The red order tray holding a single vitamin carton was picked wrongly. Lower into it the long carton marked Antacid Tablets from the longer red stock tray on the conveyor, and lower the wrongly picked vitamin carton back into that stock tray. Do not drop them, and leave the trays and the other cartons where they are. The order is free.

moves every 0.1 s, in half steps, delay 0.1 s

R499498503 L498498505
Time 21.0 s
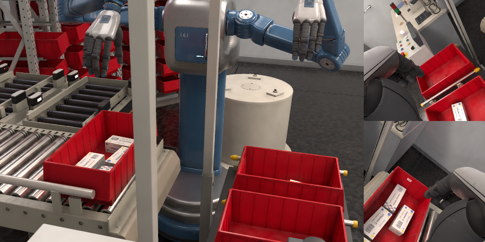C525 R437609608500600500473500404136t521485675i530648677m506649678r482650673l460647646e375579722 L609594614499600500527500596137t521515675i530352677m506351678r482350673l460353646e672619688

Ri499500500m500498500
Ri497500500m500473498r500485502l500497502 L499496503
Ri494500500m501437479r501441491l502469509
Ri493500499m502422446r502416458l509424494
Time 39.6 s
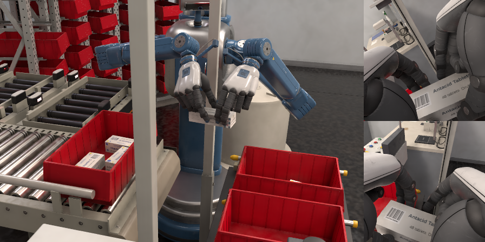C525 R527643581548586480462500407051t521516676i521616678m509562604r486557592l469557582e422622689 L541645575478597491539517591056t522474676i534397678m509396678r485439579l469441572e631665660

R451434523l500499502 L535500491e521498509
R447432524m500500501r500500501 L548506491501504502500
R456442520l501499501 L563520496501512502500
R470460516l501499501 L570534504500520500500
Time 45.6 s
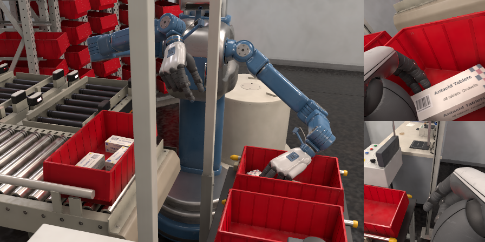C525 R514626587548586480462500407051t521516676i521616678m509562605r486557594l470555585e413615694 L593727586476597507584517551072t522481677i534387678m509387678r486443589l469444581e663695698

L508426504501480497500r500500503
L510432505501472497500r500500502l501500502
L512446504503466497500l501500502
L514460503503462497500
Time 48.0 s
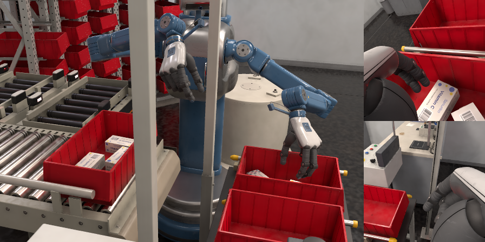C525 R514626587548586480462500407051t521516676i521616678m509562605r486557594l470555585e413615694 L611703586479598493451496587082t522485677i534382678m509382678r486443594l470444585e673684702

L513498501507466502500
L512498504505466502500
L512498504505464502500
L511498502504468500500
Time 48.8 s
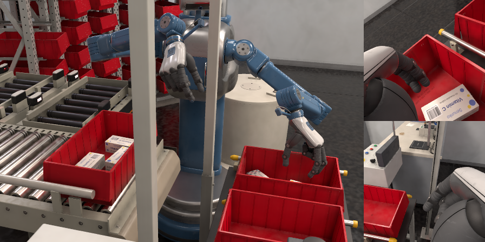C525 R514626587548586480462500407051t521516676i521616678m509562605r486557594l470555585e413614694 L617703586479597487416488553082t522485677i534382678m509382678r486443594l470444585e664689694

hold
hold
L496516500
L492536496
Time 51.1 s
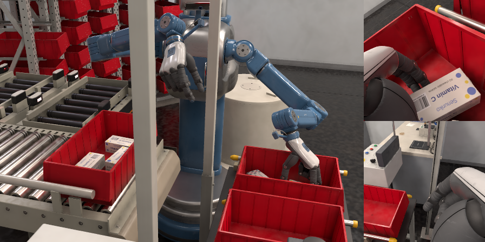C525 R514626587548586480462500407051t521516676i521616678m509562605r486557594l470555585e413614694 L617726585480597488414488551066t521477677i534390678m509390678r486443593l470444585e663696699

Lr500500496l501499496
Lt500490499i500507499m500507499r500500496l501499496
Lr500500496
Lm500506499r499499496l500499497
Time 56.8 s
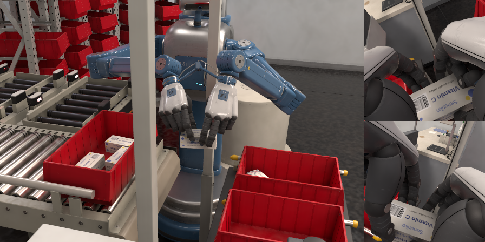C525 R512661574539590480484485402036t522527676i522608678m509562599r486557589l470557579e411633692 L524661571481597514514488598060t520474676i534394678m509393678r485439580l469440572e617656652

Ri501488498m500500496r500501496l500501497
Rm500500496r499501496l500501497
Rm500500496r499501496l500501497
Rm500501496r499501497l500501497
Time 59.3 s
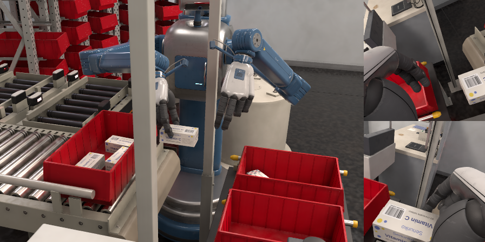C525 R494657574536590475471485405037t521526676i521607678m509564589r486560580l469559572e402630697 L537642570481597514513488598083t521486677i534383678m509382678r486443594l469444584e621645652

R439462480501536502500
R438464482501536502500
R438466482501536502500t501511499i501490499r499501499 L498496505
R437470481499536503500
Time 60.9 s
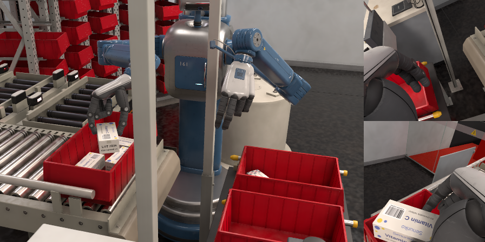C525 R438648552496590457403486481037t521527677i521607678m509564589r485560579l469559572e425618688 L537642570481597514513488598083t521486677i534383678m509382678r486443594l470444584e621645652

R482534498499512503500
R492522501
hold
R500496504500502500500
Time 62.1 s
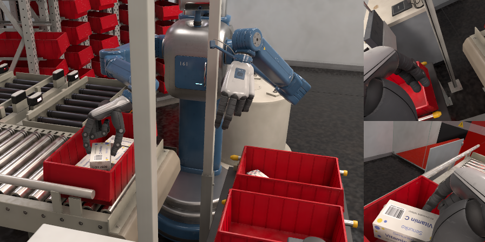C525 R433668551491590457402486490037t521527677i521607678m509564589r485560579l469559572e426629687 L537642570481597514513488598083t521486677i534383678m509382678r486443594l470444584e621645652

R500574504499498498500
R498556505
R498540505
R500528504
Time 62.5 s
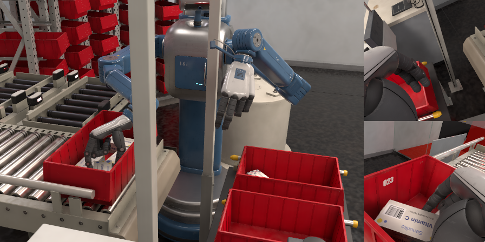C525 R433684551492590457402486490037t521527677i521607678m509564589r485560579l469559572e424637687 L537642570481597514513488598083t521486677i534383678m509382678r486443594l470444584e621645652

R500520504
R500512504
R497506503
R497500503
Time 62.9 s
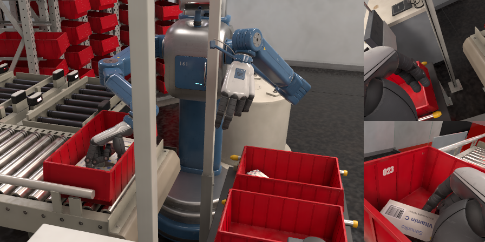C525 R433690551492590456402486489037t522527677i521607678m509564589r485560579l469559572e424640687 L537642570481597514513488598083t521486677i534383678m509382678r486443594l470445584e621645652

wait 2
Rt500508499i501492499
R499498503t500503500i500497500
R499496503t500499500i500501500
hold
R499496503t500499500i500501500
R500494504t500499500
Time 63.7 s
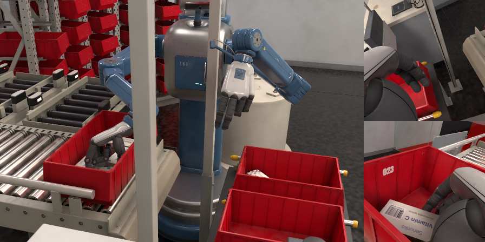C525 R433690551492590457402486489040t522525677i521609678m509564589r485560579l469559572e424640687 L537642570481597514513488598083t521486677i534383678m509382678r486443594l470445584e621645652

Rt500497500i500503500
Rt500493500i500506500m500499505r500499502l501498503
Rt500495500m500499508r500499505l501496504
Ri500502500m500499508r501496507l500497507
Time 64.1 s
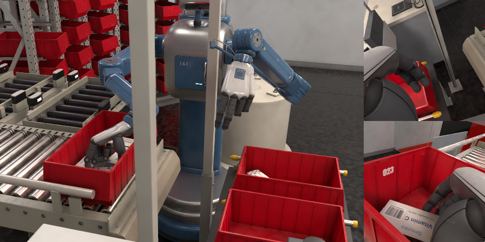C525 R433690551492590456402486489046t521521677i521613678m509563592r485560581l469558574e424639687 L537642570481597514513488598083t521486677i534383678m509382678r486443594l470445584e621645652

R497494503m500500509r501498508l500499504
R497476503m500499508r501500506l500500503
R499452503r500500506l501500502
R500422504m500499503r499500503l501500502
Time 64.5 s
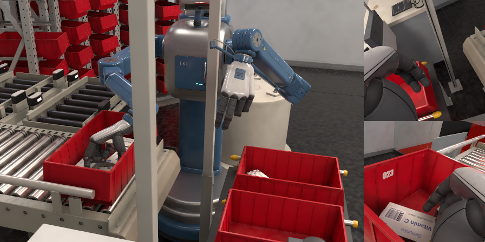C525 R433687551492590456402486489048t521519677i521614678m509562603r487558590l469556579e424639687 L537642570481597514513488598083t521486677i534383678m509382678r486443594l470444584e621645652

R500404504r499500503l501500502
R500394504m500500501l500500502e527458492
R500396504l500500503e530458493
R498398505r500500501e531456493
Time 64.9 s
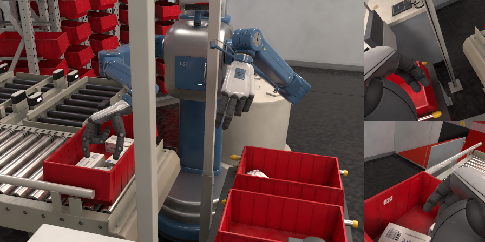C525 R433667551492590456402486489047t522519677i521614678m509561605r486558593l469556582e425629687 L537642570481597514513488598083t521486677i534383678m509382678r486443594l470444584e621645652

R499396509500500500500l501500502e531456493
R501400525502500499500e517454500
R501408542504500500500e499456509
R500420564508500499500
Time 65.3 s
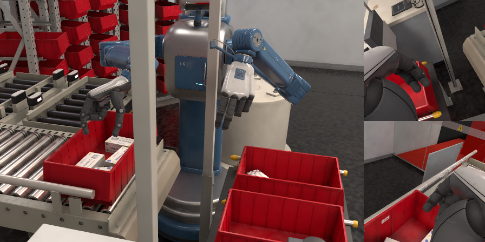C525 R433645554492590457401486489047t522519677i521614678m509562605r486557594l470556584e426618688 L537642570481597514513488598083t521486677i534383678m509382678r486443594l470445584e621645652

R501438578512498498500
R500458570510498498500
R501476553508498499500
R500494530508500497500e498488505
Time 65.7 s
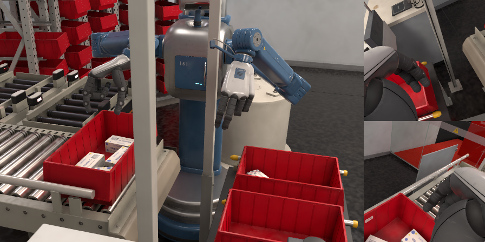C525 R434634569493592462402487488047t522519677i521614678m509562605r486557594l470556584e417610693 L537642570481597514513488598083t521486677i534383678m509382678r486443594l470445584e621645652

Re510494498
R500498504
hold
R498498505
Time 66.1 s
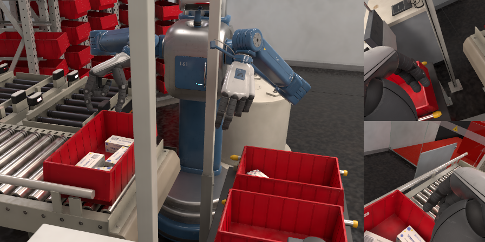C525 R434633571494593465401489488047t522519677i521614678m509562605r486557594l470556584e415608694 L537642570481597514513488598083t521486677i534383678m509382678r486443594l470445584e621645652

hold
hold
hold
hold
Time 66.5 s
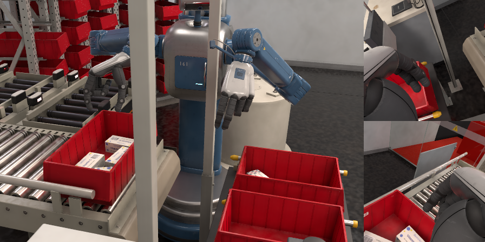C525 R434634571494593465401489488047t522519677i521614678m509562605r486557594l470556584e415608694 L537642570481597514513488598083t521486677i534383678m509382678r486443594l470445584e621645652

hold
hold
hold
hold
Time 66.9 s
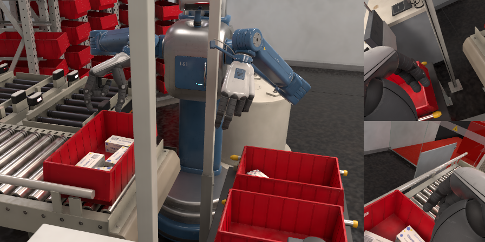C525 R434634571494593465401489488047t522519677i521614678m509562605r486557594l470556584e415608694 L537642570481597514513488598083t521486677i534383678m509382678r486443594l470445584e621645652

hold
hold
hold
hold
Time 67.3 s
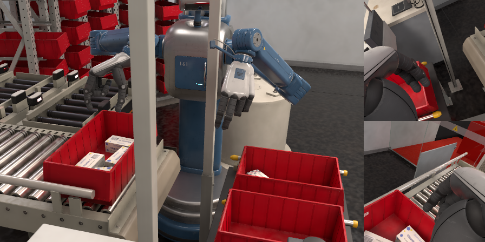C525 R434634571494593465401489488047t522519677i521614678m509562605r486557594l470556584e415608694 L537642570481597514513488598083t521486677i534383678m509382678r486443594l470445584e621645652

done
